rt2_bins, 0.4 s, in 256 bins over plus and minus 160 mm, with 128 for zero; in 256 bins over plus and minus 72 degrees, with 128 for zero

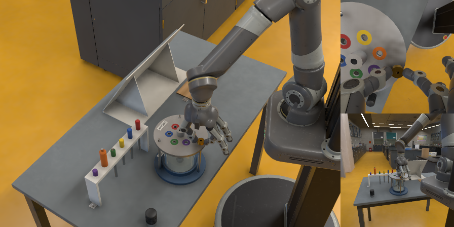R 385 160 207, -4 0 -100, -100 8 4, 19, tips 0 -22 175, 30 96 176, 0 21 177, -30 95 176. Base. Camera 291 1197 1431, 13 -67 -73, -98 -19 0

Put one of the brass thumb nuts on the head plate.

0 128 128 128 128 128 128 236 128 113 135 128 146 116 128 139 135 128 145 116 128 128 128
